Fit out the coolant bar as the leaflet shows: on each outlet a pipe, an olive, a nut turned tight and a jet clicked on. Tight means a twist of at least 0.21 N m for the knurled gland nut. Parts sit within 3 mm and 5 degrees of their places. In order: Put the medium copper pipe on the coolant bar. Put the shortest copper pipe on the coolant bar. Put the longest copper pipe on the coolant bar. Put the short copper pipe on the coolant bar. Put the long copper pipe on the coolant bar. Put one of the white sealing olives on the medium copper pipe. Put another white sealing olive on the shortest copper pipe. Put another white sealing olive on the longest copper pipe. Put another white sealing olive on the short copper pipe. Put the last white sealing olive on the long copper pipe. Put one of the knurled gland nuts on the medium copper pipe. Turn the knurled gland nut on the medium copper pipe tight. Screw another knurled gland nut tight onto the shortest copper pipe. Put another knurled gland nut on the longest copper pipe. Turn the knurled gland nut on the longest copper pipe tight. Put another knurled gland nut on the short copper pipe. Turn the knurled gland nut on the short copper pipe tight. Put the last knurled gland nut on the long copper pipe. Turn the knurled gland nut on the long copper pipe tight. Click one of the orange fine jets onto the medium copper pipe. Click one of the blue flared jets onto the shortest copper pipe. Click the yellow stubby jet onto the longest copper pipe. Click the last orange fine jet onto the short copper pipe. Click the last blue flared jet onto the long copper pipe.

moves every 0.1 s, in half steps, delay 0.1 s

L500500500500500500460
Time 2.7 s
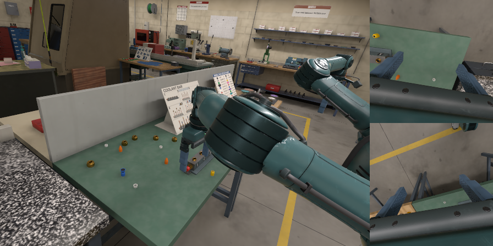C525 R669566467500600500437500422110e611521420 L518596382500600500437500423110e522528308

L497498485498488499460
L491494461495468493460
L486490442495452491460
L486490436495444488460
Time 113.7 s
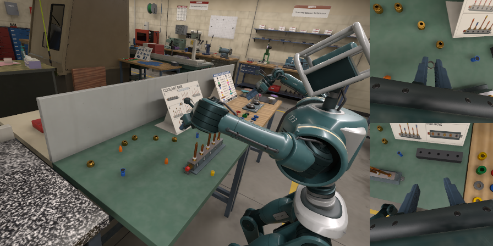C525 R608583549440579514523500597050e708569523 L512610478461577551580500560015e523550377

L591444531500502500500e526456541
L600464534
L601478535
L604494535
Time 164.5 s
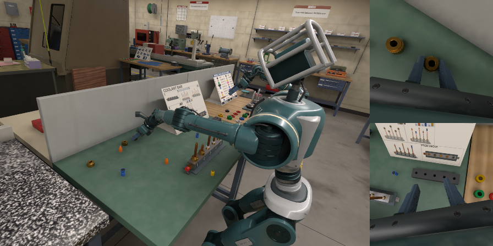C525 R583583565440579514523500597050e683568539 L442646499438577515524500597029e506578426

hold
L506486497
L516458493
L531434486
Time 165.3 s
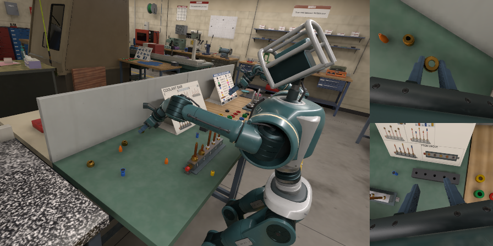C525 R583583565440579514523500597050e683568539 L455629494437576516524500597028e501562416

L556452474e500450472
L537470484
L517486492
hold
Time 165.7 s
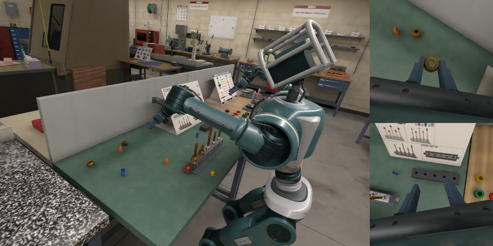C525 R583583565440579514523500597050e683569539 L465620489437577515524500597028e501552410

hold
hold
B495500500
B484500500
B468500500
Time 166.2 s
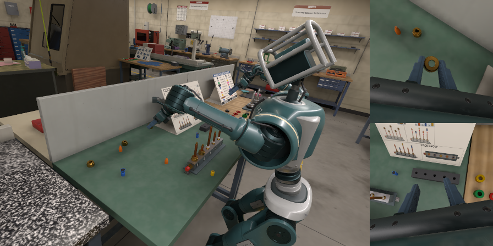C525 R583583565440579514523500597050e683569539 L465620489438577515523500597028e501552409

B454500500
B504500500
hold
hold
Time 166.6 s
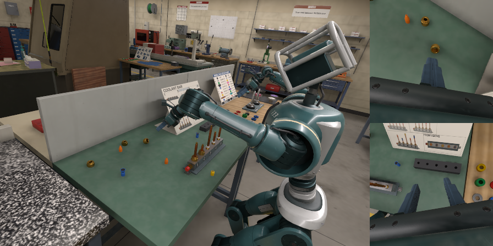C525 R597582556439578515523499597050e695569532 L479618480437576515523500597000e513552402

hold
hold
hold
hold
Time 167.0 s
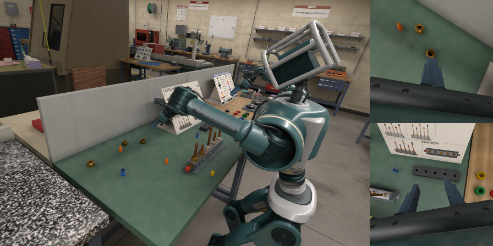C525 R587583563440579514523500597050e686569537 L469620486437577515523500597000e504552407

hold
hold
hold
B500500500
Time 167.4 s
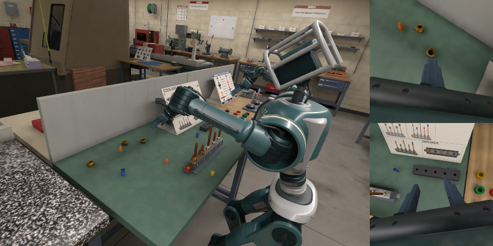C525 R587583562440579514523500597050e687569537 L470620486438577515524500597000e505552407

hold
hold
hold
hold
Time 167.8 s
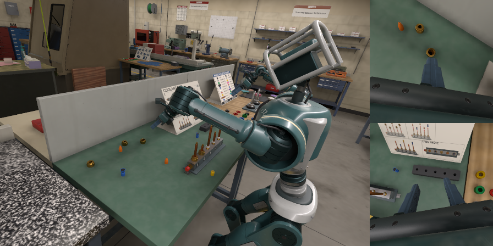C525 R587583562440579514523500597050e687569537 L469620486438577515524500597000e505552407

L490512501501510501540
L482524501500520503540
L475530500501526504540
L475530502503532506539
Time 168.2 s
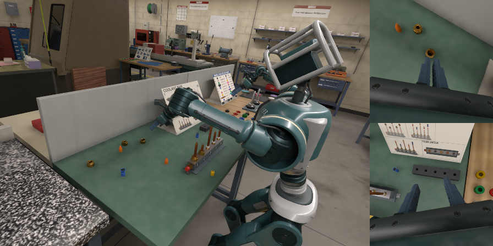C525 R587583562440579514523500597050e687569537 L468622486438576520530500595011e504553405

L477532502503534506500
L477532502503534506500
L480534503501534504500
L483536503503532503500
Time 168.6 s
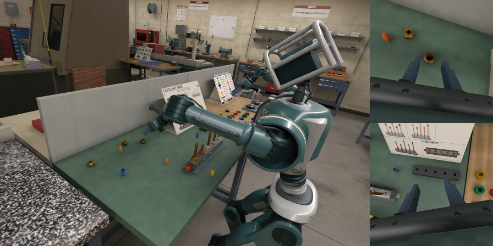C525 R587583562440579514523500597050e687569537 L463629487442573535552500585047e501558398

L489534503503528503500
L493528501503520503500e496514490
L499516501501512501500
L499504501501504501500
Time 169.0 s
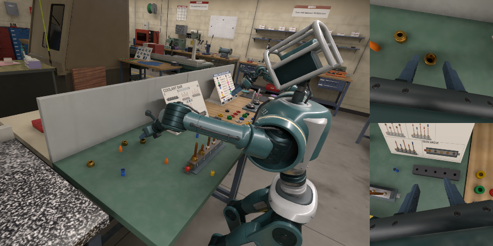C525 R587583562440579514523500597050e687569537 L460636487449571548568500573050e500562395

hold
hold
L493520507
L486538514
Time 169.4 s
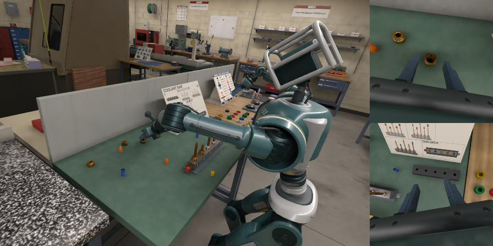C525 R587583562440579514523500597050e687569537 L460637487449571549569500572050e499562394

L483546517
L486536514
L491522508
L497508503
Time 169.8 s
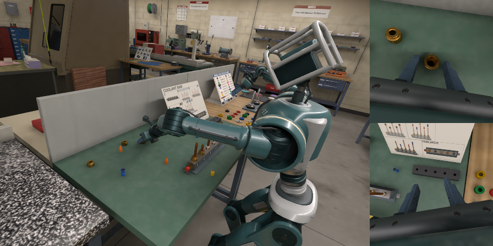C525 R587583562440579514523500597050e687569537 L457645490449571549569500572050e500569399

hold
hold
L500500500500500500460
L500500500500500500460
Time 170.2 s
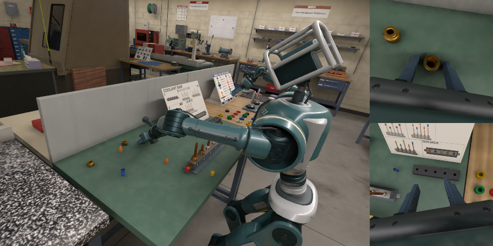C525 R587583562440579514523500597050e687569537 L456646491449571549569500572050e500570400

L500500500500500500460
L500500500500500500460
hold
hold
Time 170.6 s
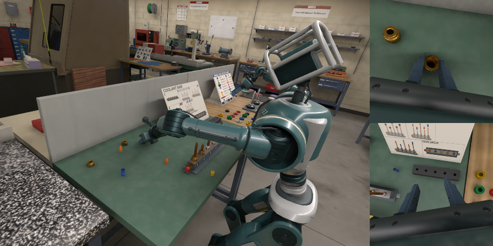C525 R587583562440579514523500597050e687569537 L456646491449571549569500572028e500570400

L500494500
L500482500
L500464500e497486491
L500446500e497478483
L500450500
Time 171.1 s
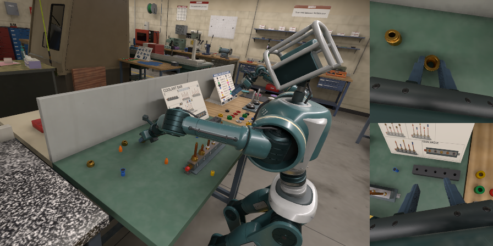C525 R587583562440579514523500597050e687569537 L456642491449571549569500572028e500568398

L500474500
L500494500
hold
hold
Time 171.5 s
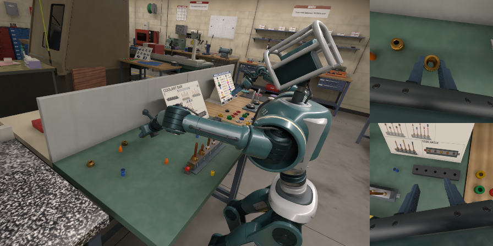C525 R587583562440579514523500597050e687569537 L456636491449571549569500572028e500565397

L501498496494490494500
L502496493489480489500
L504494490488474484500
L506494489488470481500
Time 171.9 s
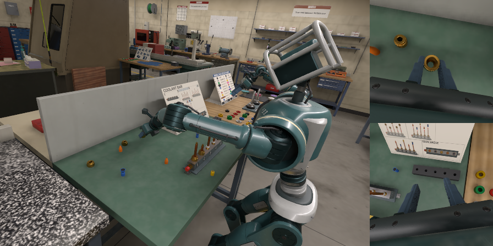C525 R587583562440579514523500597050e687569537 L456635490449576541562500578028e500564399

L504496487488470481500
L507496487488470481500
L509498489489470480500
L509496489490468479500
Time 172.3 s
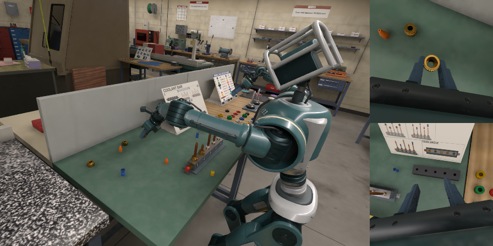C525 R587583562440579514523500597050e687569537 L458634487453585522543500590028e502563405

L509498489492468477500
L509498489493470479500
L509498489495470477500
L510498490495470477500
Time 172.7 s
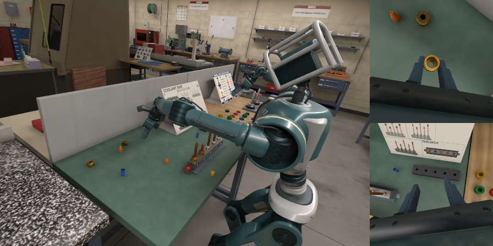C525 R587583562440579514523500597050e687569537 L460634485464593508522500598028e504564411

L510500490498470477500
L510500490499470479500
L510500490500468477500
L511502492500468477500
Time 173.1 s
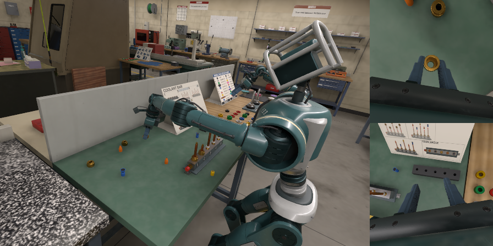C525 R587583562440579514523500597050e687569537 L462633483479598500499500600028e506567415

L510502493502470476500
L511500495503470477500
L511502495503470477500
L510502496506470477500
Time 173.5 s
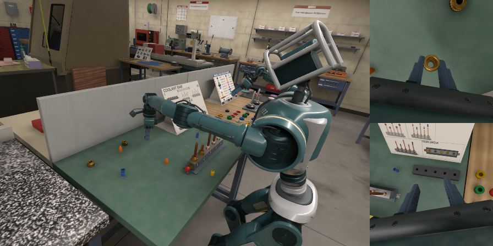C525 R587583562440579514523500597050e687569537 L464634481497600499476500597028e508570419

L510504496507470479500
L509504497507468479500
L509504497510468479500
L507504499512470480500
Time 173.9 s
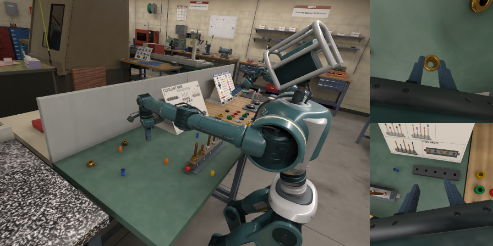C525 R587583562440579514523500597050e687569537 L466634481512599506455500589028e509573421

L506504497512470480500
L507504502514470480500
L507504502516470482500
L504504501516470482500
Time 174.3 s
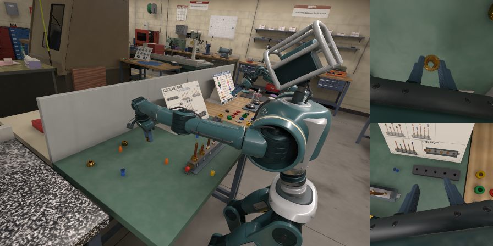C525 R587583562440579514523500597050e687569537 L468636481523595519436500577028e506575416

L504504501517470483500
L504506501519470485500
L503504503519468485500
L503506503517468486500
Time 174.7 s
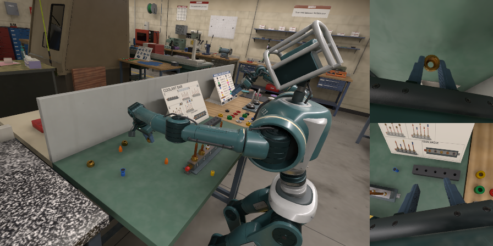C525 R587583562440579514523500597050e687569537 L468637481528589537420500561028e502578405

L501504504519470488500
L500506503520470489500
L500506503521470490500
L500506503523472492500
